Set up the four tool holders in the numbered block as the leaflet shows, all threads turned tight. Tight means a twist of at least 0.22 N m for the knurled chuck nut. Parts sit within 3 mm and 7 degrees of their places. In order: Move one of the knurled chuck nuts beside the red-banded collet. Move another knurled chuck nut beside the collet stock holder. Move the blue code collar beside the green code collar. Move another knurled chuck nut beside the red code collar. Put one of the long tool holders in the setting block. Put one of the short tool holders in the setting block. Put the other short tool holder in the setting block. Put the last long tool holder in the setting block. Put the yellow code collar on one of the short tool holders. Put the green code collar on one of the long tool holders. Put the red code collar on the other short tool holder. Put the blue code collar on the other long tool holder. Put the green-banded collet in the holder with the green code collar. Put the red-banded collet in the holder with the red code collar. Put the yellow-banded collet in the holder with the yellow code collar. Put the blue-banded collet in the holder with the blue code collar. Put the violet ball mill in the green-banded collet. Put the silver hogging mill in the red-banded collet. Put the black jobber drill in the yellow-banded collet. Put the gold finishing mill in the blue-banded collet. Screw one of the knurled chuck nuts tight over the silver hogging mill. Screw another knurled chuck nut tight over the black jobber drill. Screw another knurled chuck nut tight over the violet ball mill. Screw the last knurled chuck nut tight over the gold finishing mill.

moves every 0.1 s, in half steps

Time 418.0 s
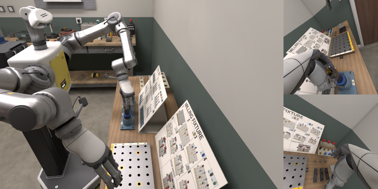C533 R468611318500600500587500450104t509490633i525612635m507613635r489613631e362536325 L474645441500600501452499588033t514474634i525425635m507424636r489430631e453548535

L500498502498514500500t502478494
Lt502478494
Lt502478494
Lt501483496i498510498m500506498
Lt500494499i499503499m500502499
L498496502500498500500t500501500i500499500m500499500
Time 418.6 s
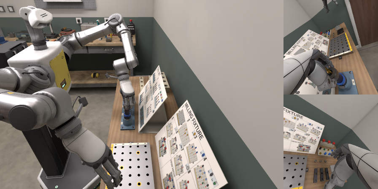C533 R468611318500600500587500450104t509490633i525612635m507613635r489613631e362536325 L474645441500600500454500589034t514475634i525425636m507424636r489430631e453550537

L498498502500496500500r500499500
L498498502500496500500m500499500r500498500
L498498502500490500500t500500499i500499500m500499500
L498498502500478500500t500502500i500497500m500497500r500496500
L496498501500458500500t499506500i500493500m500494500r500491500e493468460
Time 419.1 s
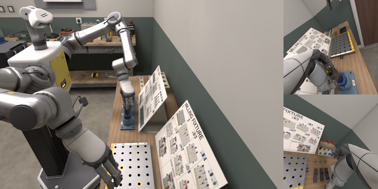C533 R468611318500600500587500450104t509490633i525612635m507613635r489613631e362536325 L474645441500600500446500584039t514477634i526422636m507422636r489428631e452546534

L494498501500442500500t499505500r500489500
L498498500500432498500t500503500i499497500m500497500
L500498500500416498500e501492435
L500498502500398498500
L496498501502388498500e498500396
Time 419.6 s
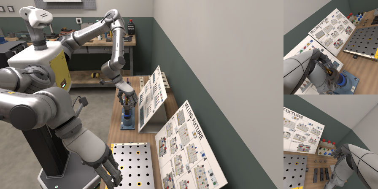C533 R468611318500600500587500450104t509490633i525612635m507613635r489613631e362536325 L474645441499600499405500532049t513482634i525417636m507417636r489417631e452542520

L496498499502386498500t500499500
L496498499502384498500
L498498502502384500500
L497498504502384500500
L495500503502384500500e500546431
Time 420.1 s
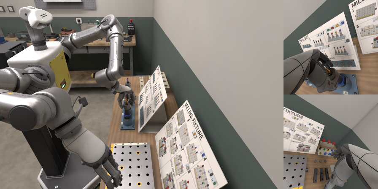C533 R468611318500600500587500450104t509490633i525612635m507613635r489613631e362536325 L474644441500600499425500434048t513481634i525417636m507417636r489417631e451548497

L493500503502384500500
L496500501500386500500
L496500501500386502500
L497500504500386502500
L497500504500386502500
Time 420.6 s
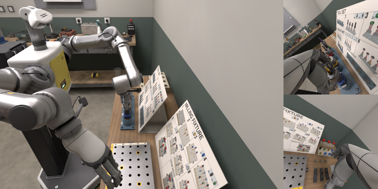C533 R468611318500600500587500450104t509490633i525612635m507613635r489613631e362536325 L474645441501600500519500402048t513481634i525417636m507417636r489417631e453562489

L496500501500386500500
L496500501500386500500
L498500502498386500500e520542550
L497500504498386500500
L497500504498384500500
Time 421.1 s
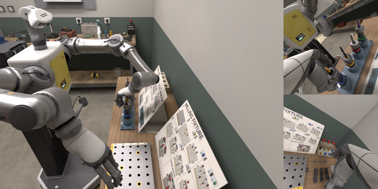C533 R468611318500600500587500450104t509490633i525612635m507613635r489613631e362535325 L474645441501600501590500457048t513481634i525417636m507417636r489417631e458574500

L497500504496384501500
L497498504496384501500e508498613
L497496504496384499500
L496496501498386500500
L496496501496386499500
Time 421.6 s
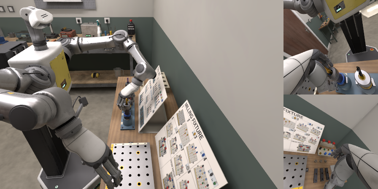C533 R468611318500600500587500450104t509490633i525612635m507613635r489613631e361536325 L474645441500600502577498564048t513481634i525417636m507417636r489417631e460572527

L498498502496384499500
L498496502496384497500
L496496501496386497500
L496494501496418497500
L496494501496464497500
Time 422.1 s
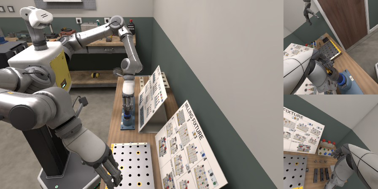C533 R468611318500600500587500450104t509490633i525612635m507613635r489613631e362536325 L474645441499600501491499600048t513481634i525417636m507417636r489417631e454551537

hold
L499498504498500500500
L497498504i500501500m500502500
Lt501496501i500504500m500505500r500504500
L496498501500502498500t501493501i500508500m500508500r500507500
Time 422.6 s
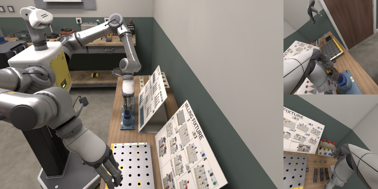C533 R468611318500600500587500450104t509490633i525612635m507613635r489613631e362536325 L474645441499600500487500599046t513480634i525418636m507419636r489418631e453550537

L498498502500504500500t502490500i500505500r500510500
L498498502500506500500t501495500i500506500m500506500r500505500
L498500502500534500500t500497499i500502499m500501499r500505500
L498500502500574500500t501488497i500506498m500504498r500503500
L500500502500600500500t502478495i499510498m500505498
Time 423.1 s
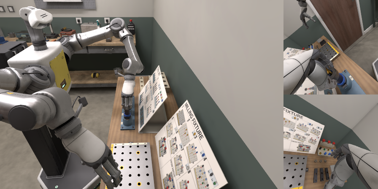C533 R468611318500600500587500450104t509490633i525612635m507613635r489613631e362536325 L474645441500600501514499599036t514476634i525424635m507424635r489428631e456560540

L500500502500610500500t502475493i499512497m500507498
L498498500500612500500t502477494i499513497
L496498499500610502500t502477494i499515497m500509498r500501500
L496498499502608500500t502478494
L496498499502610500500t502477494
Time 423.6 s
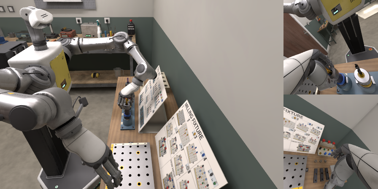C533 R468611318500600500587500450104t509490633i525612635m507613635r489613631e362536325 L474645441500600499586501551034t514474634i526424636m507424636r489429631e461576522

L496498499502610498500t502477493i498514496
L496498499502610498500t502477493e486490384
L496498499502610498500t502477493
L496498499502610498500t502477494
L496498499502610498500t502477494
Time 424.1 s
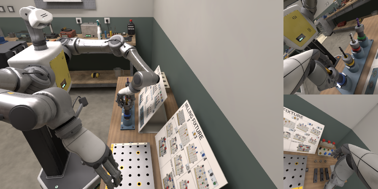C533 R468611318500600500587500450104t509490633i525612635m507613635r489613631e362536325 L474645441499600499586500448034t514475634i525425635m507424636r489430631e457573497

L496498501502610498500t502477494
L496498501502610498500t502477494
L496498501501610496500t502477494
L496498501500610498500t502476494
L498496502500610498500t502477494
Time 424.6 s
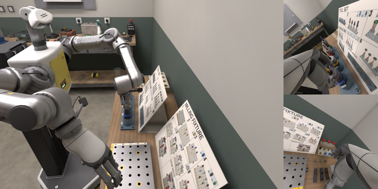C533 R468611318500600500587500450104t509490633i525612635m507613635r489613631e362536325 L474645441500600499514499401034t514475634i525425635m507425636r489430631e453561490

L498496502500610498500t502476494e486440510
L498498502500612498500t502476494
L498496502500610500500t502477494
L498496502500610500500t502476494
L498498502500608500500t502477494m500508497
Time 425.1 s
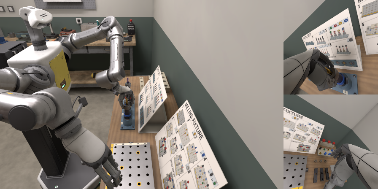C533 R468611318500600500587500450104t509490633i525612635m507613635r489613631e362536325 L474645441500600500418500443034t514475634i525425635m507425636r489430631e451548499

L498498502500608500500t502476494
L498498502498608500500t502476494
L498498502498608500500t502476493e504488594
L498498502498608500500t502476493
L498498502500608500500t502476493
